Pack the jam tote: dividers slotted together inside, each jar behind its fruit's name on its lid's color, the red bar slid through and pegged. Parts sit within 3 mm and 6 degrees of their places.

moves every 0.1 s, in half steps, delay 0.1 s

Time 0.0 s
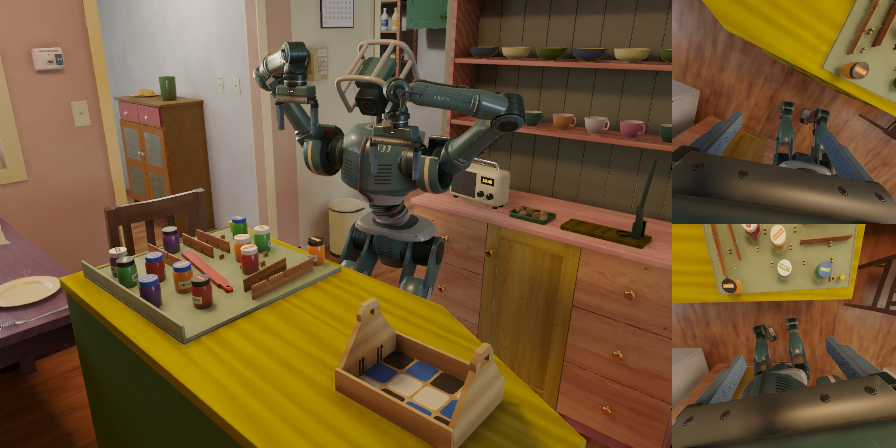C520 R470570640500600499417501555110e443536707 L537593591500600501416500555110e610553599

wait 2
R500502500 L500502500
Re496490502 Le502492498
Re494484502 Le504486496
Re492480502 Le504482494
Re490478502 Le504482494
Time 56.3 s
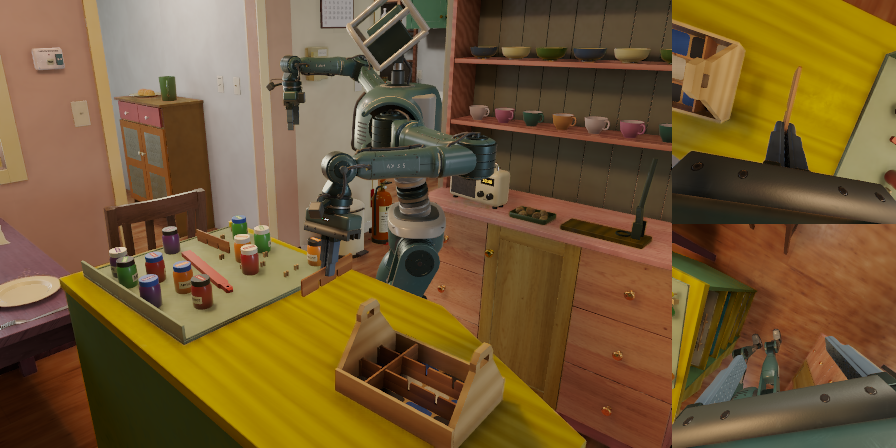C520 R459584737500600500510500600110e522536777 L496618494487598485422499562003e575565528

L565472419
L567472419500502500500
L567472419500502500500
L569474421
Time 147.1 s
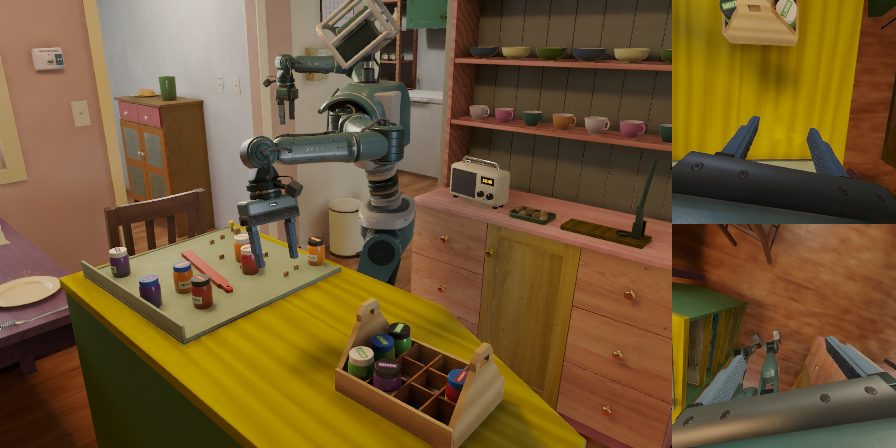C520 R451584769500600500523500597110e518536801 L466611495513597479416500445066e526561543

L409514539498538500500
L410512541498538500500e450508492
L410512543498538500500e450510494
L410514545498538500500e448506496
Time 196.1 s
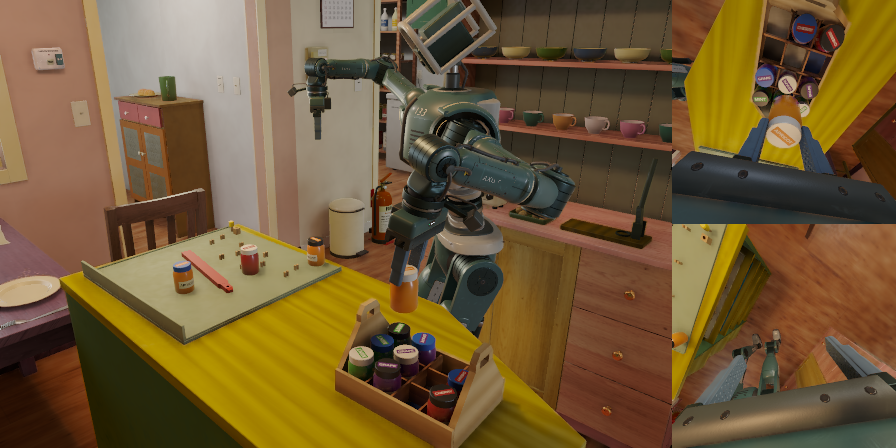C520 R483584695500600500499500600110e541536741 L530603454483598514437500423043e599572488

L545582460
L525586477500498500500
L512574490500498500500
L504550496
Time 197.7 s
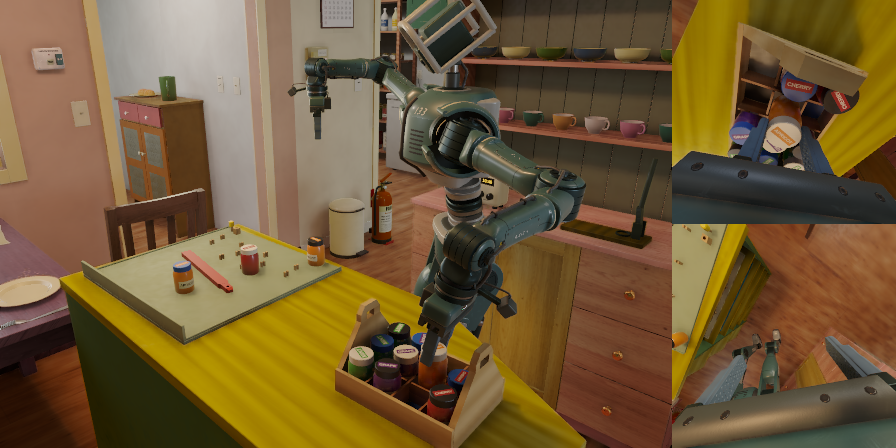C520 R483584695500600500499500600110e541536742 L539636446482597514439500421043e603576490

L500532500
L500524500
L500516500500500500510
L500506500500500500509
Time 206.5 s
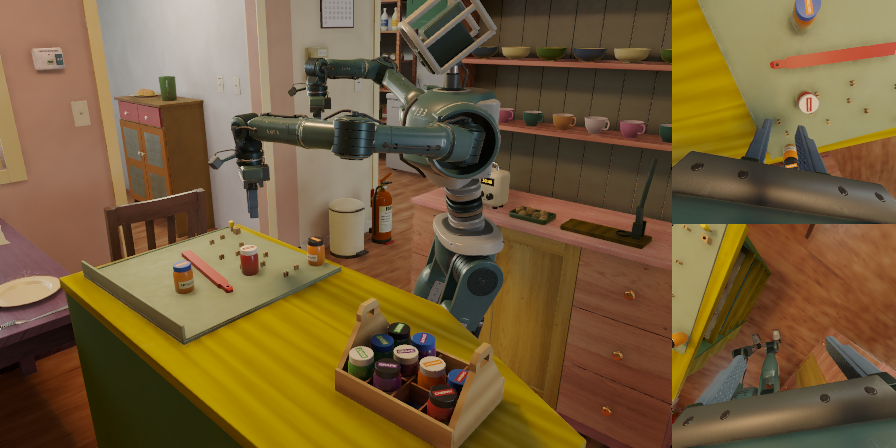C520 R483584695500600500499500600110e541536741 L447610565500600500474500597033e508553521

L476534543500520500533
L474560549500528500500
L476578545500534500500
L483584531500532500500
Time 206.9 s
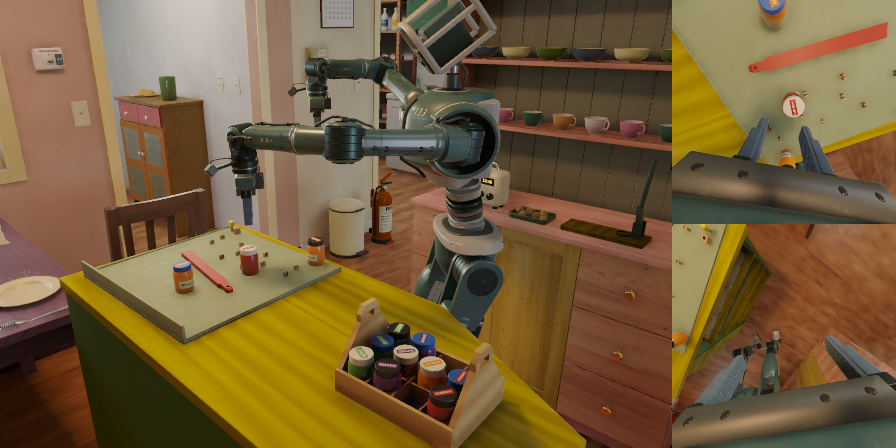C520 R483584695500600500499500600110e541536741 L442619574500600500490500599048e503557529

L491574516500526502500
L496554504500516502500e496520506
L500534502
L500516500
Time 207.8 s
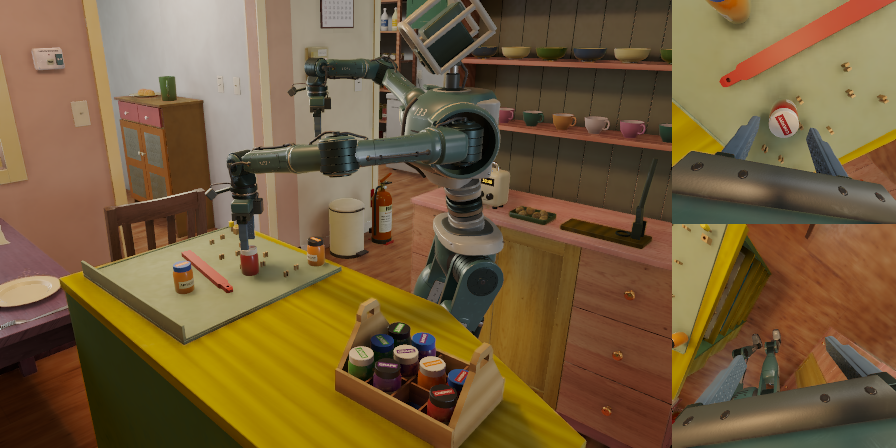C520 R483584695500600500499500600110e541536741 L440634577500600500506500600066e500565535

L500512500
L500522500
L500528500500500500490
L500526500
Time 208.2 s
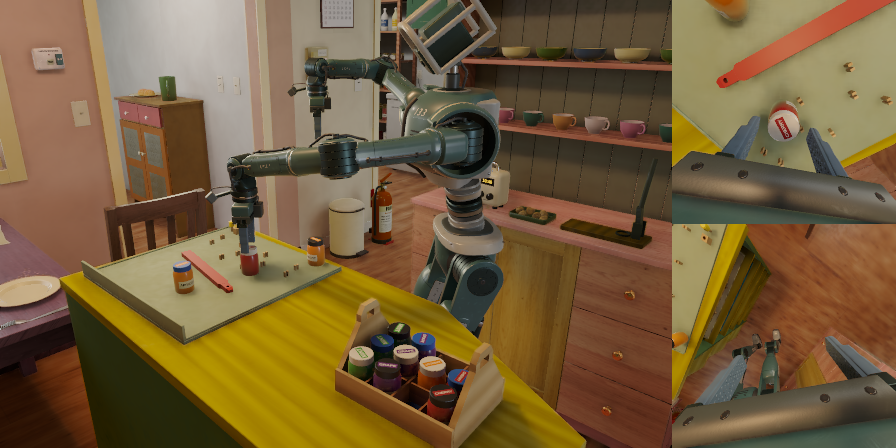C520 R483584695500600500499500600110e541536741 L440638577500600500506500600063e500568535

L500520500
hold
hold
L500500500
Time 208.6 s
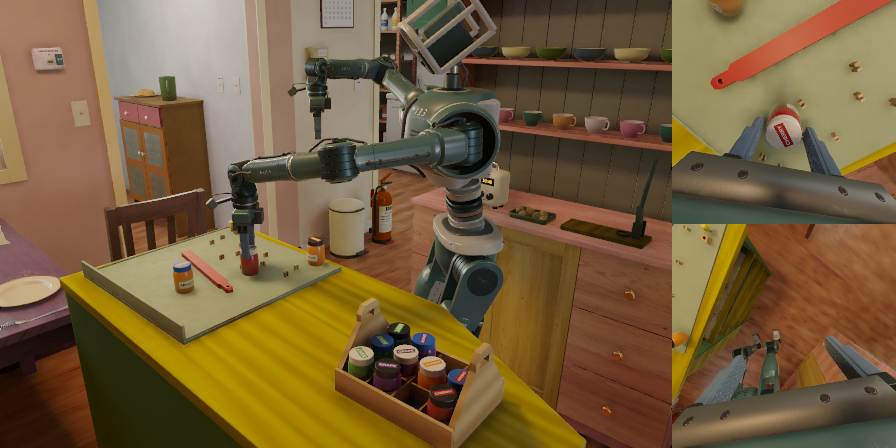C520 R483584695500600500499500600110e541536741 L440641577500600500506500600056e500569535

L500500500500500500477
hold
hold
hold
hold
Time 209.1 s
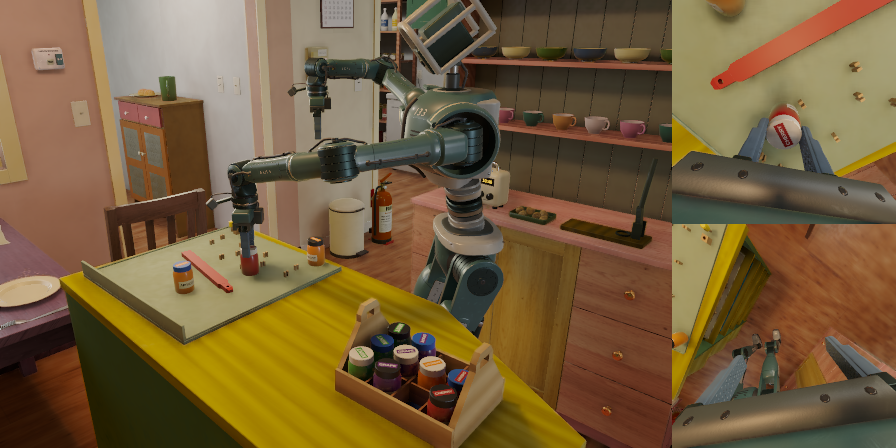C520 R483584695500600500499500600110e541536741 L440641577500600500506500600043e500569535

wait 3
L500490500
L500476500
L498454500
L500434498
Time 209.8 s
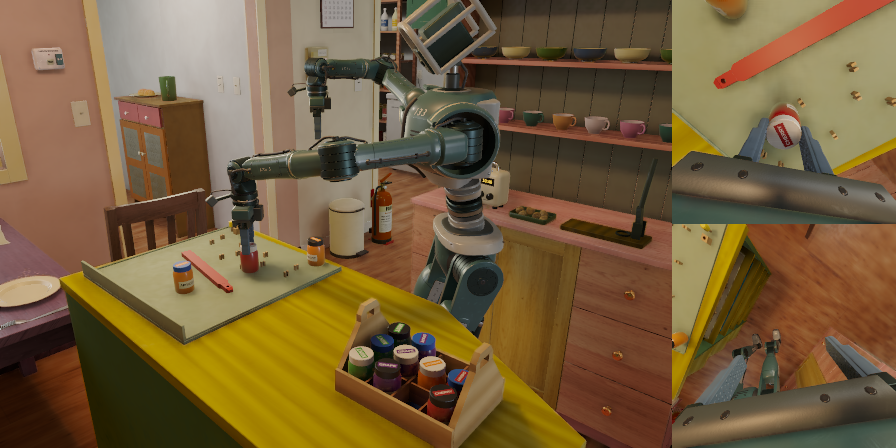C520 R483584695500600500499500600110e541536741 L440636577500600500506500600042e500567535

L506412490500504500500e507452482
L511400478500508500500e513448471
L521402461502512500500e522452455
L530416443500516500500e532456443
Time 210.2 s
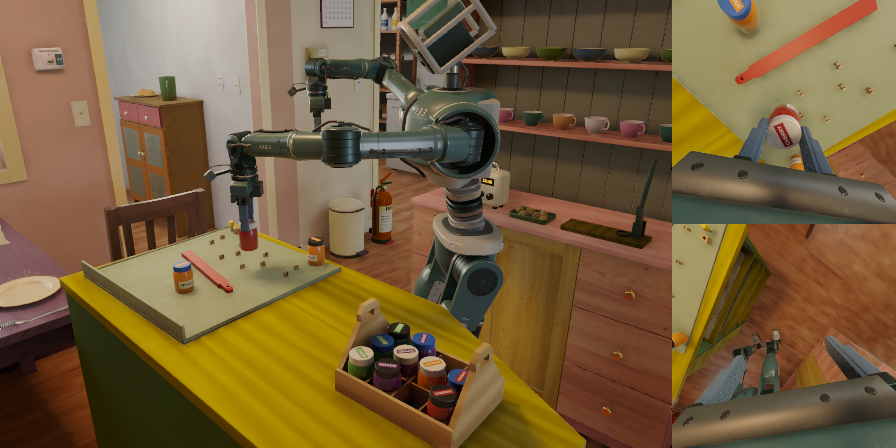C520 R483584695500600500499500600110e541536741 L441619574499600500510500599042e502559531

L539438424500520498500
L547458412500522498500
L552476404500522500500
L552488402500522500500
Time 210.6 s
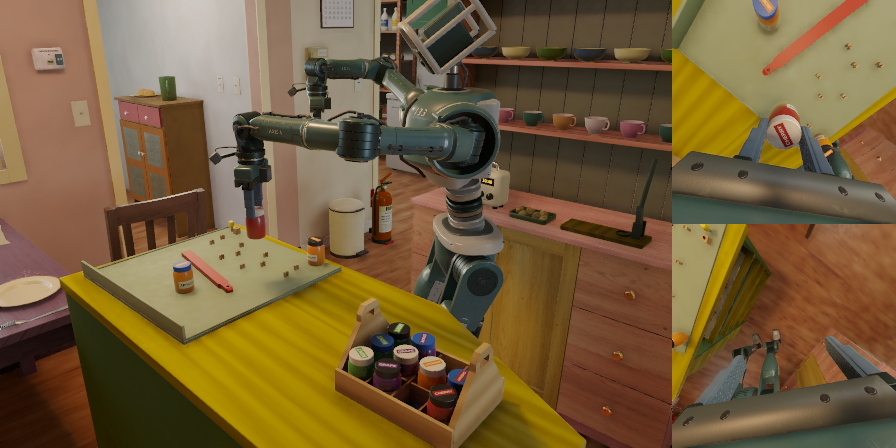C520 R483584695500600500499500600110e541536741 L450607558500600501524499597042e510553517

L554494402500522500500
L556494404498522500500e572502433
L558492404498522498500e576502439
L560492406500522498500e578504445
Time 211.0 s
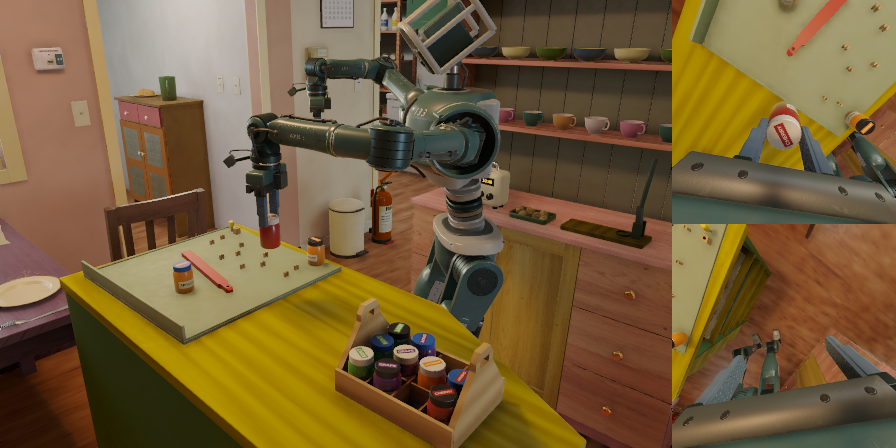C520 R483584695500600500499500600110e541536741 L462606538499600501540500592042e525554501

L563494408500522498500
L567494411500522500500
L569492411498522500500
L571492413498522500500
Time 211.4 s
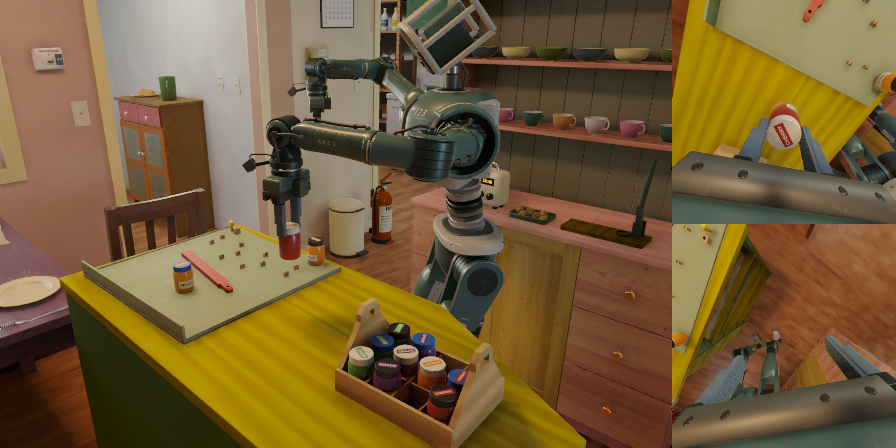C520 R483584695500600500499500600110e541536741 L477604517499600501555500583042e546557489

L573492413500522498500
L573492417500522498500
L577492417500522498500
L577494421498522500500
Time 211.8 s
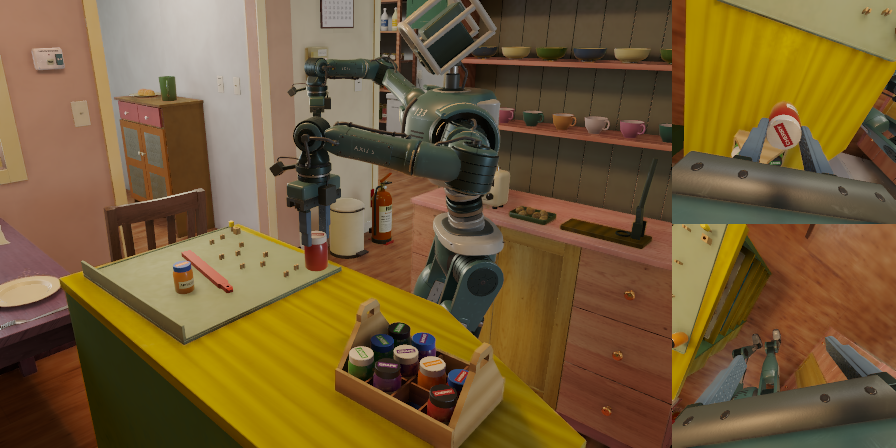C520 R483584695500600500499500600110e541536741 L492603500500600501568499573042e564562484

L579494423500522500500
L581494425500522498500
L583492427500522498500
L585492429498522500500e570530509
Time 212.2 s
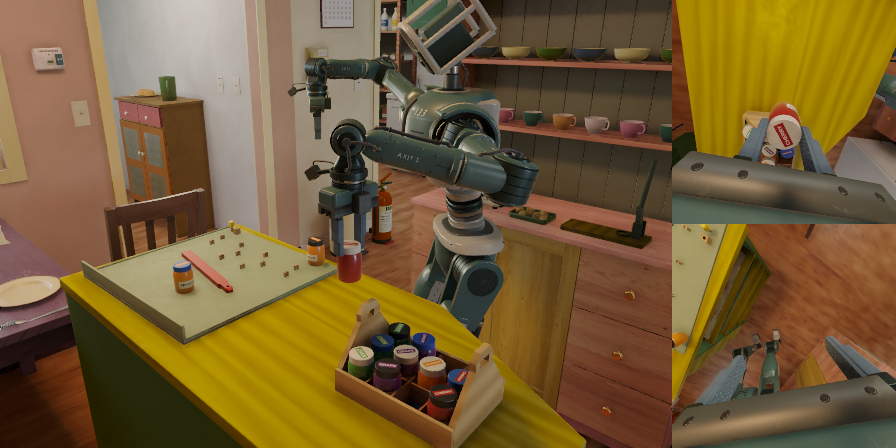C520 R483584695500600500499500600110e541536741 L507602486500600501578499563042e577566484

L587494429500524500500e568526511
L587496433500524500500e571510515
L590496435500522498500e571488517
L590494437498522498500e573476521
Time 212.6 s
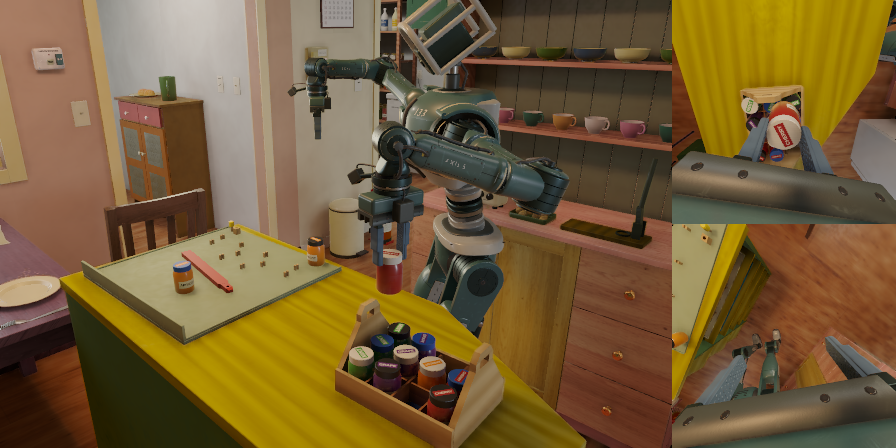C520 R483584694500600500499500600110e541537741 L525600471499600501587500549042e592570486

L590498437500522500500e569468523
Re500500500 L590504437500522500500e567458527
L586522441498522500500e557460528
L580542443498522500500e549484526
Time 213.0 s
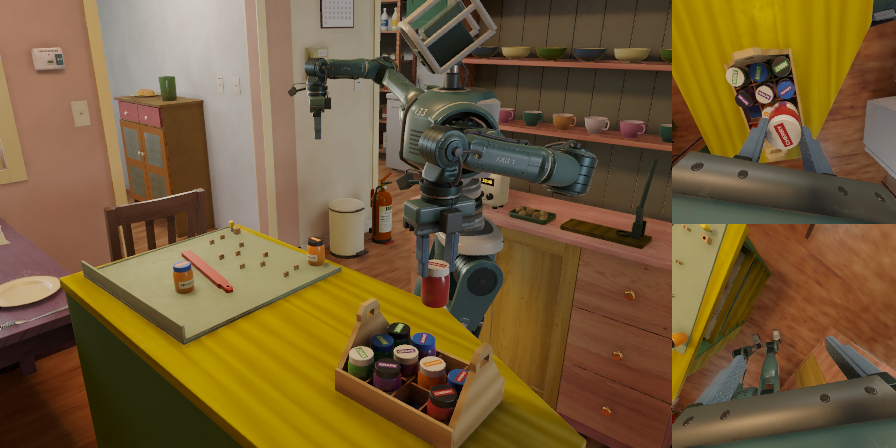C520 R483584695500600500499500600110e541537741 L546602457500600501594500533042e610562493

L564566454500520500500
L547584466500516500500
L529586481498510498500
L514574491
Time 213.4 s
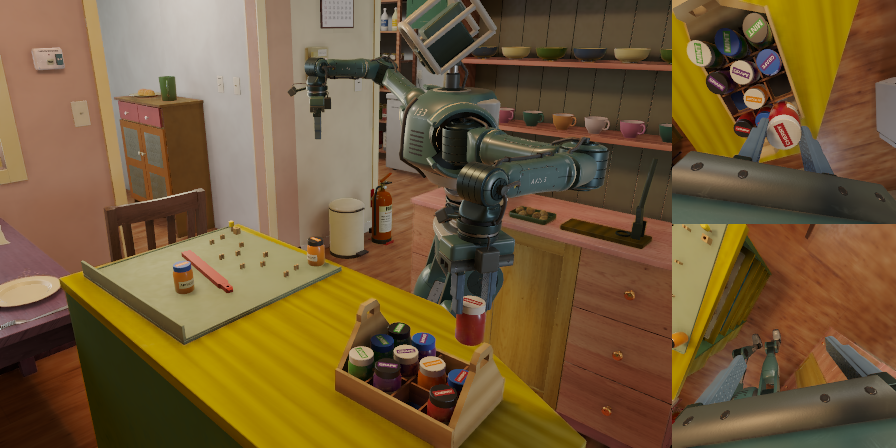C520 R483584694500600500499500600110e541536741 L556618449500600501597500522042e615563496

L504552498500502500500
L502532498
L500514500
hold
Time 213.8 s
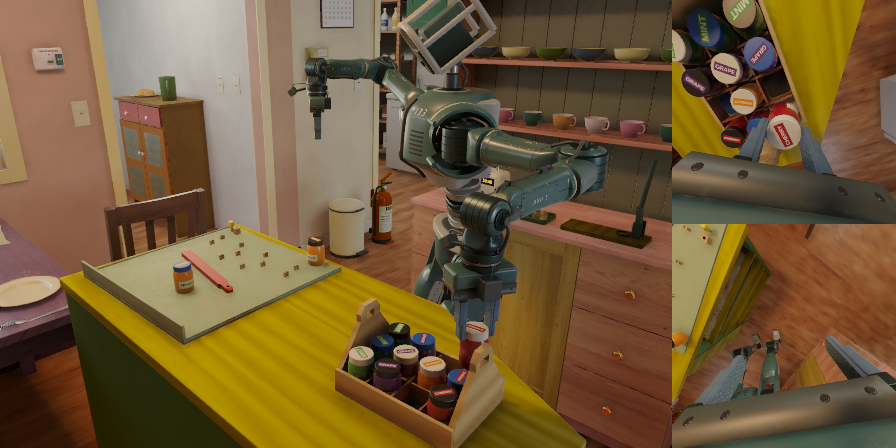C520 R483584695500600500499500600110e541536741 L557626449500600501598500522042e615564496

hold
L500500500
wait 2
L504504496
L510510494
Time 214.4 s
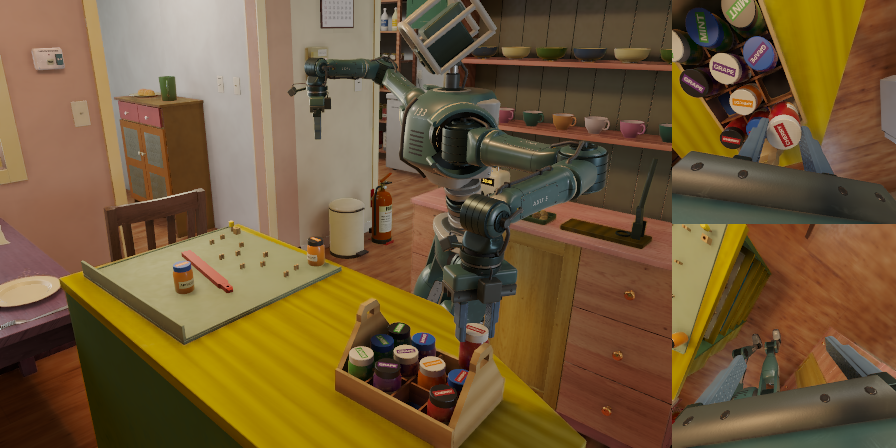C520 R483584695500600500499500600110e541536741 L557626449500600501598500522042e615564496

L512524494
L508534496
Re500500500 L504540498498500500500e500514500
L500540498
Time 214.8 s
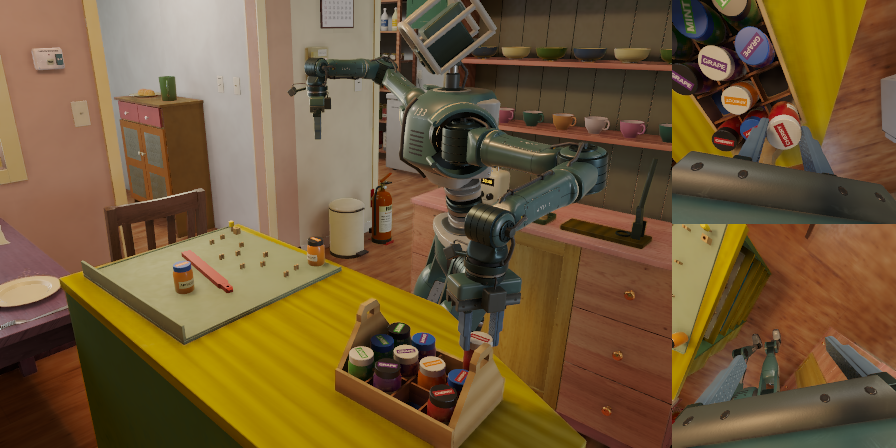C520 R483584695500600500499500600110e541536741 L559631448500600501598500522042e615565496

L500540500
L500536500
L500526500
L500516500500500500510
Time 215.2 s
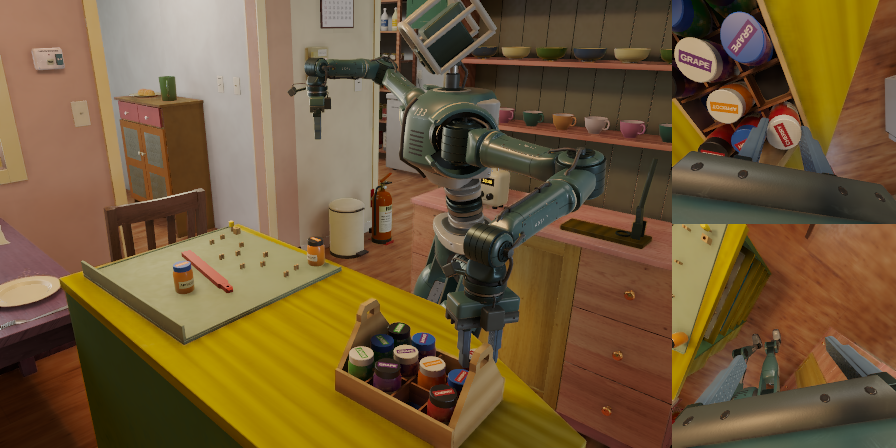C520 R483584695500600500499500600110e541536741 L559640448499600500598501522042e614567495

L500508500
hold
hold
hold
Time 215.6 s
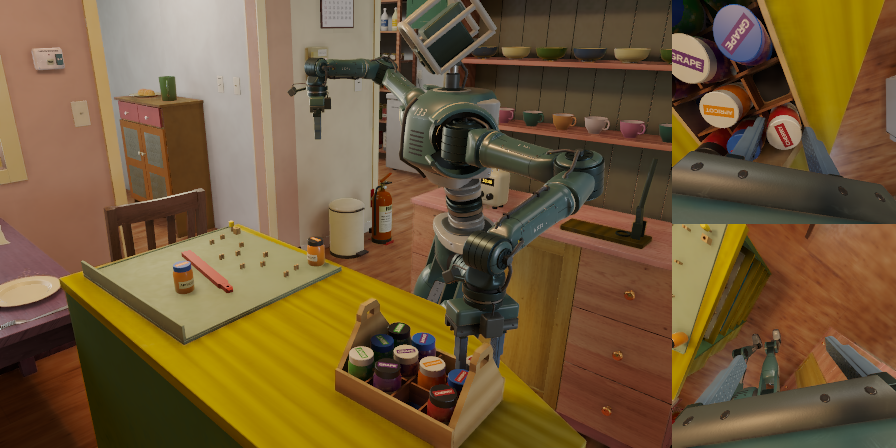C520 R483584695500600500499500600110e541536741 L559641448499600500598500522052e614567495

hold
L500488500
L500474500500500500514
L500452502
L494434508
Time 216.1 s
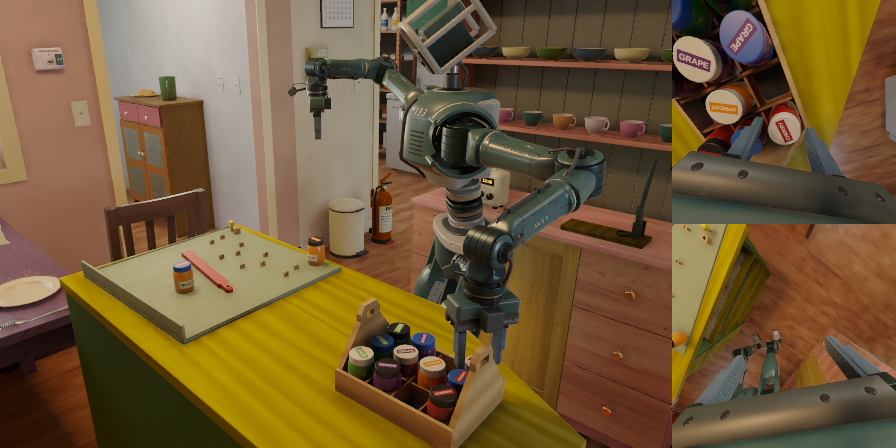C520 R483584695500600500499500600110e541536741 L559638448500600500598500522062e614567495

L479422523e506488502
L460422542e500494498
L442440560
L429464573
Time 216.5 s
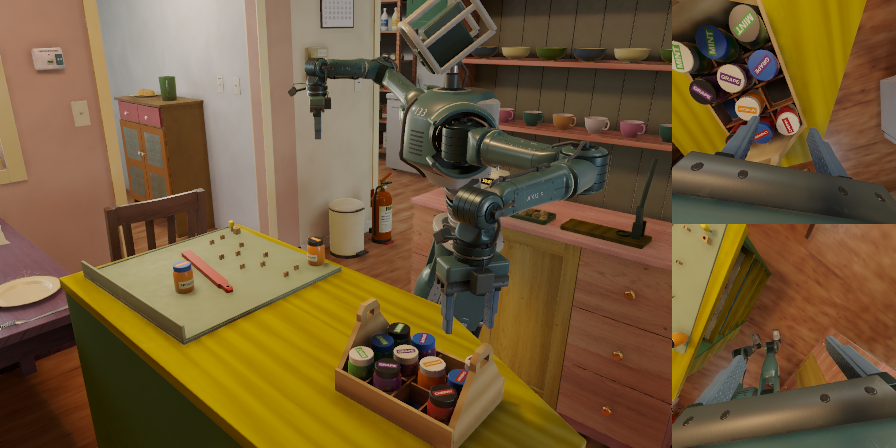C520 R483584695500600500499500600110e541536741 L551621455500600500598500521066e615564496

L421486579
L421498581
L423502585
L425502587e457506478
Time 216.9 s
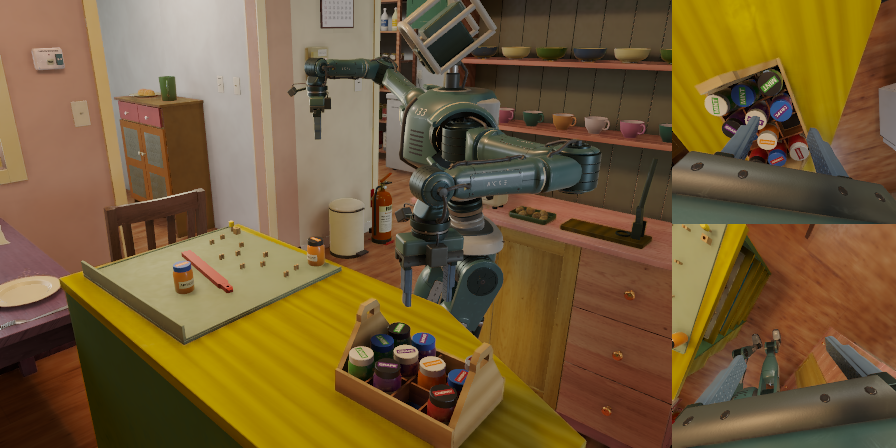C520 R483584695500600500499500600110e541536741 L537619470500600500598500522066e610563493

L425502589
L427504589
L431504593
L438502594
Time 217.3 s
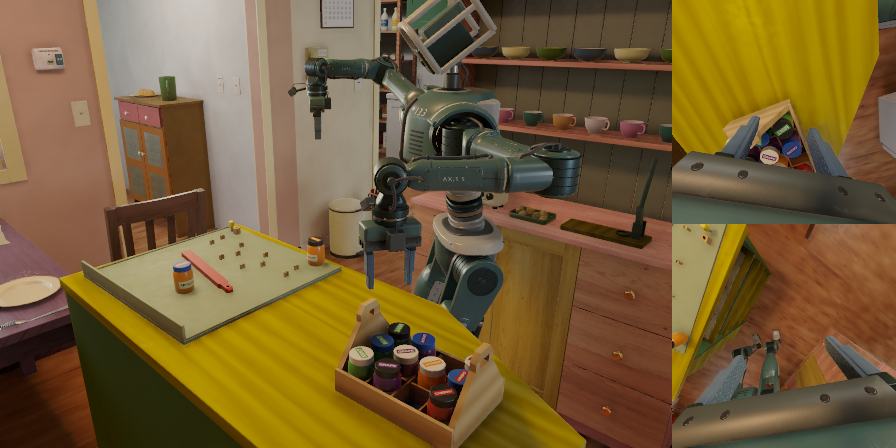C520 R483584695500600500499500600110e541536741 L523620488500600500598500521066e599564488

L440502598
L442502598500502502500
L446504600
L448502602
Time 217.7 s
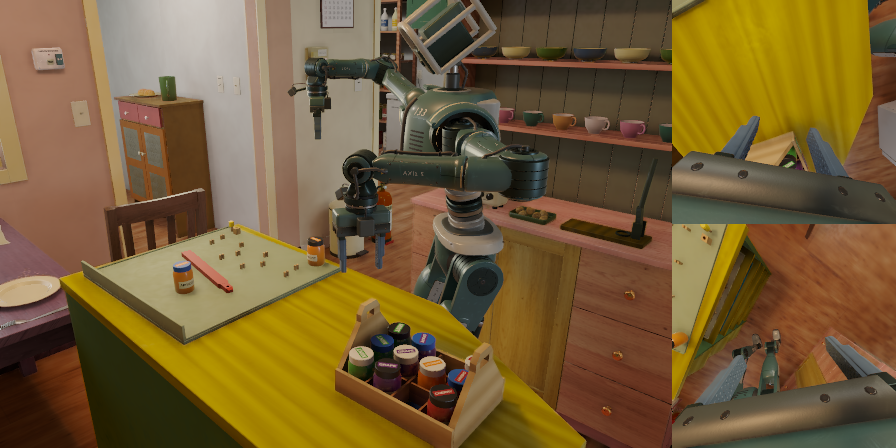C520 R483584695500600500499500600110e541536741 L509620511500600500598500521066e579564484

L452502604
L454502604
Re500500500 L458502606e397502516
L460502608502500500500
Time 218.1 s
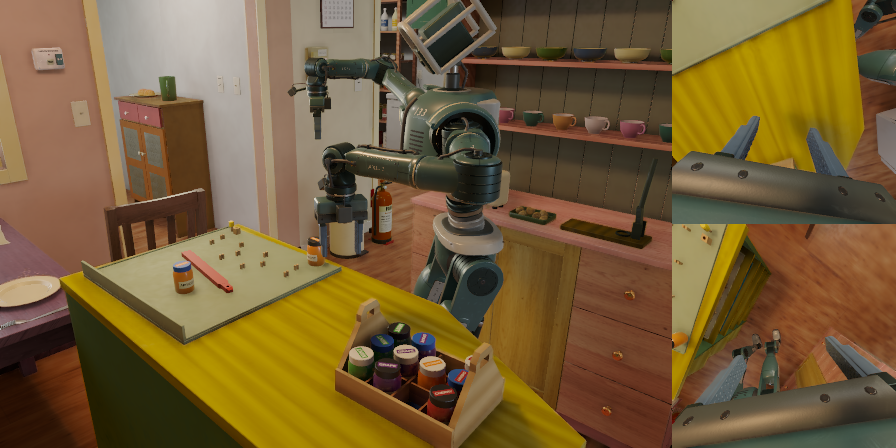C520 R483584695500600500499500600110e541536741 L501620530500600500598500521066e563565484

L464502609
L468504611
L470502611502500502500
L470500609e402498558
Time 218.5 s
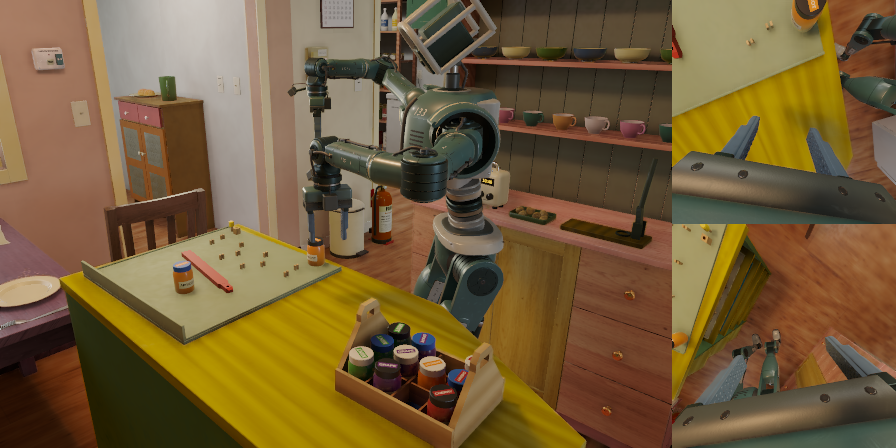C520 R483584695500600500499500600110e541536741 L493621556500600500598500521066e535566494

L472502611
L474506613
L476516609502502500500
L478528603
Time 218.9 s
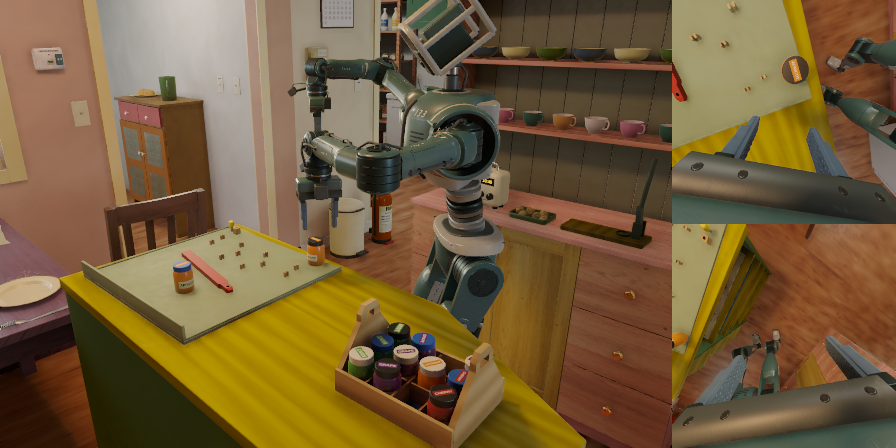C520 R483584695500600500499500600110e541537741 L487622579500600500598500520066e515567509

L483542581
L488552554
L495546526
L498532508
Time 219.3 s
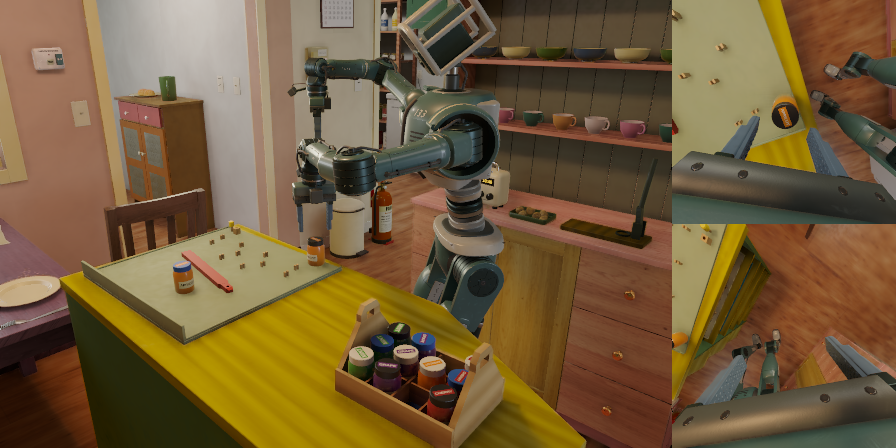C520 R483584695500600500499500600110e541537741 L485631591501600500598499520066e508571519

L500516500
hold
hold
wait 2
L502506500
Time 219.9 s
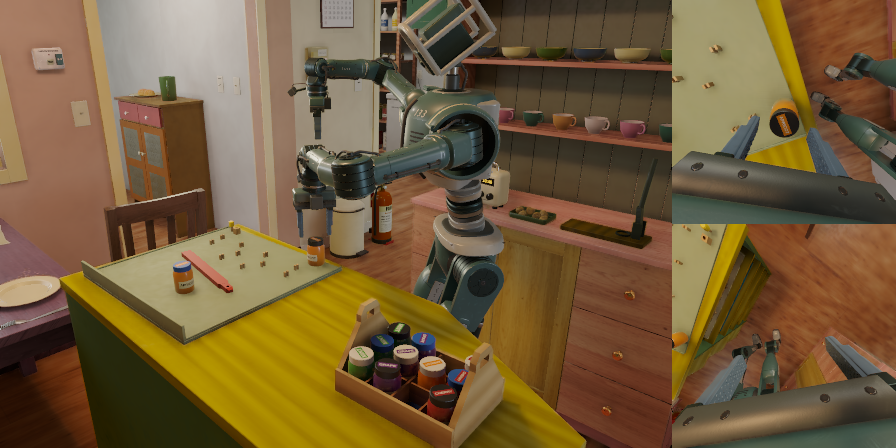C520 R483584695500600500499500600110e541537741 L485634591500600501598500520066e508573520

L502514500
L502524500e500504502
L500528500500500498490
L500526500
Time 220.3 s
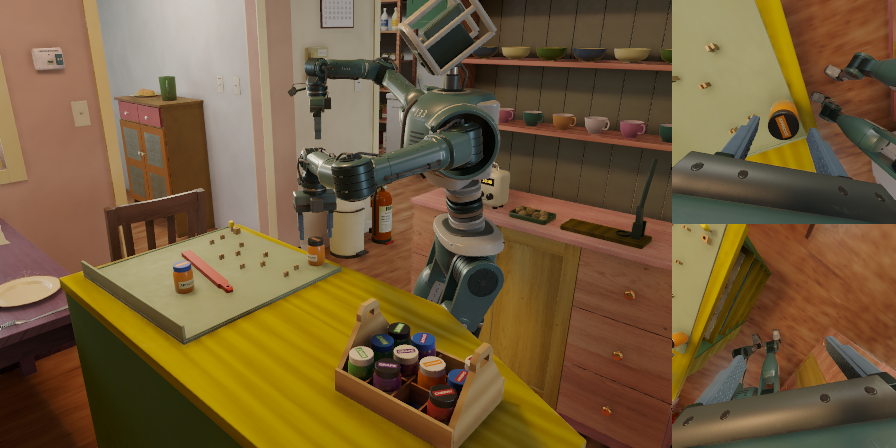C520 R483584695500600500499500600110e541536741 L485637591500600501598500520066e508574520

L500520500
L500510500
hold
hold
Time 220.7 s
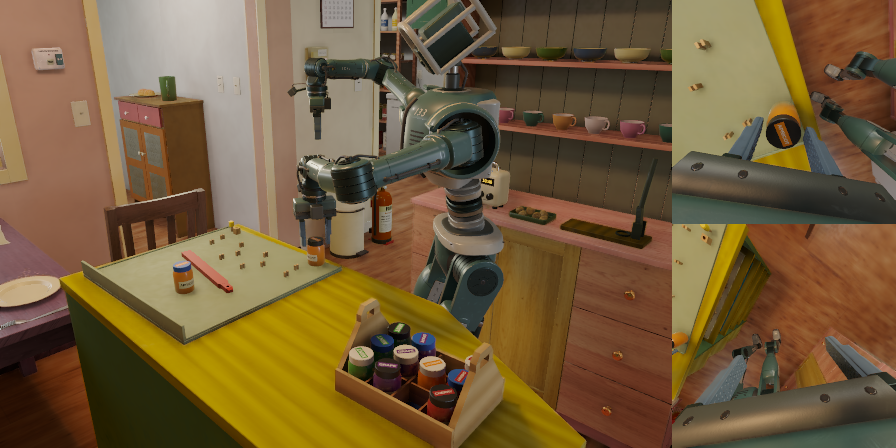C520 R483584695500600500499500600110e541536741 L485641591501600501598499520056e508576520

L500500500500500500476
hold
hold
hold
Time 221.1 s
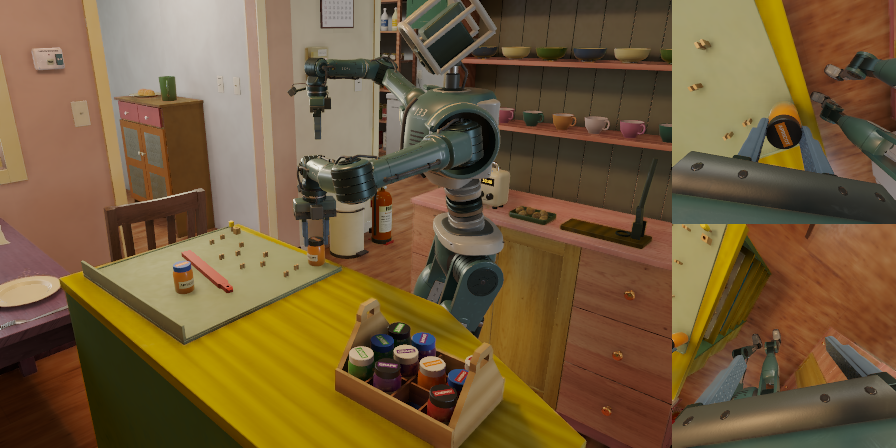C520 R483584695500600500499500600110e541536741 L485641591501600501598499520043e508576520

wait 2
L500490500
L500476498
L502456488500498502500
L505442470500496500500
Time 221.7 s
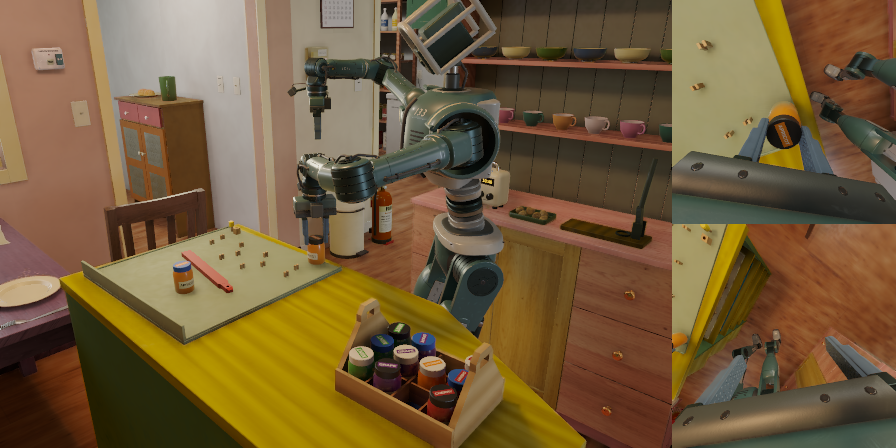C520 R483584695500600500499500600110e541536741 L485639591501600501598499520042e508575520

L512442440500490500500
L517452411500484500500
L520468395500476500500
L522476391498472500500e579482423
